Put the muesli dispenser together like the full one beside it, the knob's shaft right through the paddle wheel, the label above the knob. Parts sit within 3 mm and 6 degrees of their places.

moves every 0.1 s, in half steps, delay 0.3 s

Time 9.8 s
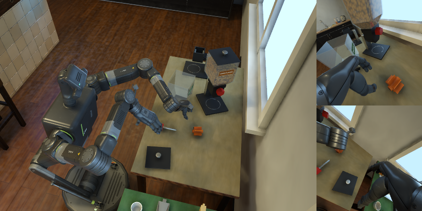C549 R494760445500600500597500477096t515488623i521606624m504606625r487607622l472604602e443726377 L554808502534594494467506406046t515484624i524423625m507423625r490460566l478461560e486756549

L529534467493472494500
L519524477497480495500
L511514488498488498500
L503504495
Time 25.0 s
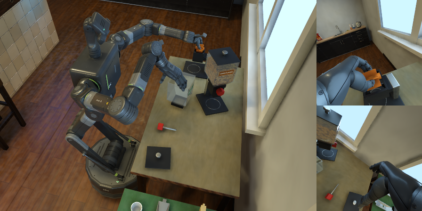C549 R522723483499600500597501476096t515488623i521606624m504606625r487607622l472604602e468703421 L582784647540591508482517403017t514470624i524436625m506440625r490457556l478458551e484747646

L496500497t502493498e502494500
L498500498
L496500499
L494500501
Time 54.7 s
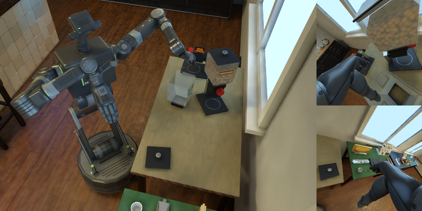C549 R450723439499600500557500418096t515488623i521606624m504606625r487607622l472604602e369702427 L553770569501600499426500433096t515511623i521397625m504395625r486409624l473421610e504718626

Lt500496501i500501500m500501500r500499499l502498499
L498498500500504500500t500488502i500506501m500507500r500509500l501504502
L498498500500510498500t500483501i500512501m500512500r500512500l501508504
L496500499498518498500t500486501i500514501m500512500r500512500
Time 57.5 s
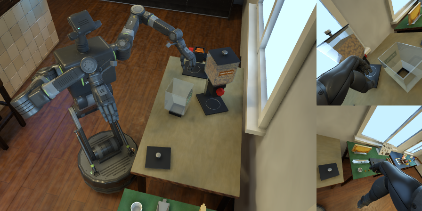C549 R450723439500600500557500418096t515488623i521606624m504606625r487607622l472604602e369702427 L552775573503598479425516564024t515473624i521433625m504433625r488433622l472431609e470722644

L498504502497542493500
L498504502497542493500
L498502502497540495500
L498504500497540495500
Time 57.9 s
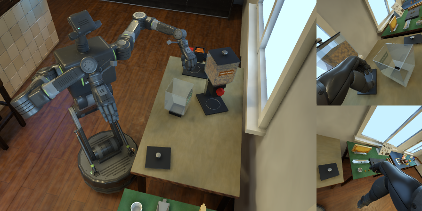C549 R450723439500600500557500418096t515488623i521606624m504606625r487607622l472604602e369702427 L551776573500597476447520582024t515473624i521433625m504433625r488433622l472431609e473734645

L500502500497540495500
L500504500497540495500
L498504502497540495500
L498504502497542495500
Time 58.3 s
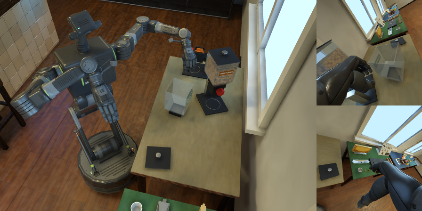C549 R450723439500600500557500418096t515488623i521606624m504606625r487607622l472604602e369703427 L551777574497597474472524593024t515473624i521433625m504433625r488433622l472431609e478740643

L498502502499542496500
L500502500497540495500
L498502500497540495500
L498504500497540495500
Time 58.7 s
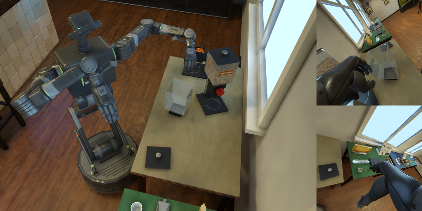C549 R450723439500600500557500418096t515488623i521606624m504606625r487607622l472604602e369703427 L550778575493596473500527596024t515473624i521433625m504433625r488433622l472431609e485743640

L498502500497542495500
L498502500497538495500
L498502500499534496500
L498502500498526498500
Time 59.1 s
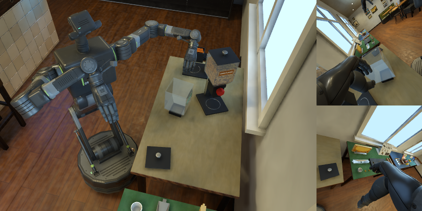C549 R450723439500600500557500418096t515488623i521606624m504606625r487607622l472604602e369703427 L550779575488596473530529591024t515473624i521433625m504433625r488433622l472431609e495743634

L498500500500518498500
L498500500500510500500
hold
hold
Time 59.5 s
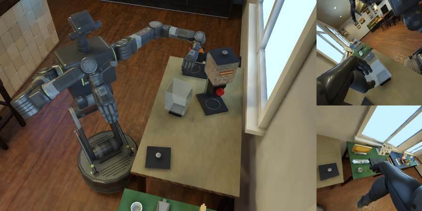C549 R451723439499600500557500418096t515488623i521606624m504606625r487607622l472604602e369703427 L550779575485596474546530583024t515473624i521433625m504433625r488433622l472431609e500742631

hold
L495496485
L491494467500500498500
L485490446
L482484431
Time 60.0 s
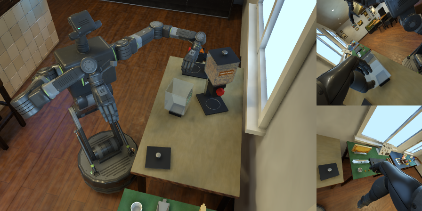C549 R450723439500600500557500418096t515488623i521606624m504606625r487607622l472604602e369703427 L550780576485596475549530582024t515473624i521433625m504433625r488433622l472431609e501742630

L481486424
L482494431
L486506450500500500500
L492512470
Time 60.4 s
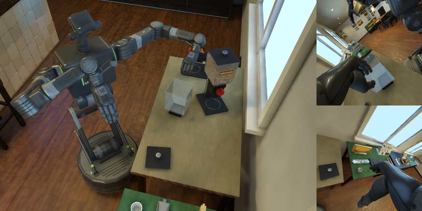C549 R450723439499600500557500418096t515488623i521606624m504606625r487607622l472604602e369703427 L548778567485596475549529582024t515473624i521433625m504433625r488433622l472431609e502741630

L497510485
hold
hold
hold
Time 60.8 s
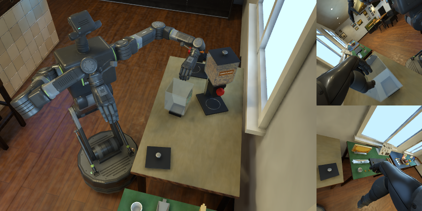C549 R451723438499600500557500418096t515488623i521606624m504606625r487607622l472604602e369703427 L545779556485596476549529582024t515473624i521433625m504433625r488433622l472431609e504741628

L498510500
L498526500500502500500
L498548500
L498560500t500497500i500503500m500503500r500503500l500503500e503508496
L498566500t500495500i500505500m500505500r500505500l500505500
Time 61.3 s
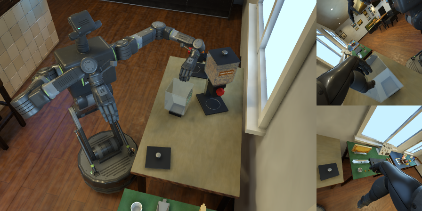C549 R450723439499600500557500418096t515488623i521606624m504606625r487607622l472604602e369703427 L545780556485596475549529582024t515473624i521433625m504433625r488433622l472431609e504741628

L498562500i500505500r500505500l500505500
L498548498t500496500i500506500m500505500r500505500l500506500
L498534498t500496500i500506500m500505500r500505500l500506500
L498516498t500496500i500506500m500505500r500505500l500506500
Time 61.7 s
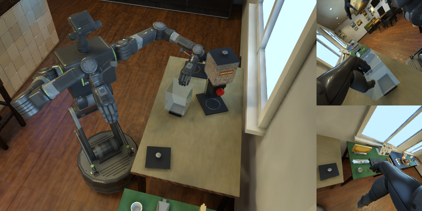C549 R451723439499600500557500418096t515488623i521606624m504606625r487607622l472604602e369703427 L545791556485596475550529582020t515471624i521436626m504436625r488435622l472433609e505742627

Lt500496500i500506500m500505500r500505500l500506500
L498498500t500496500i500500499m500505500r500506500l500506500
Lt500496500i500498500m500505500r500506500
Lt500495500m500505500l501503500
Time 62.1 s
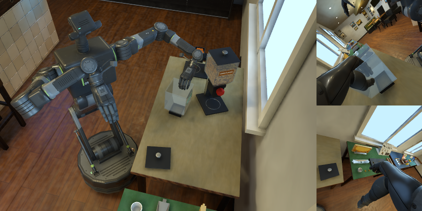C549 R451723439499600500557500418096t515488623i521606624m504606625r487607622l472604602e369703427 L545799556485596475550529582009t515466624i521443626m504442625r488441622l472441609e506741626

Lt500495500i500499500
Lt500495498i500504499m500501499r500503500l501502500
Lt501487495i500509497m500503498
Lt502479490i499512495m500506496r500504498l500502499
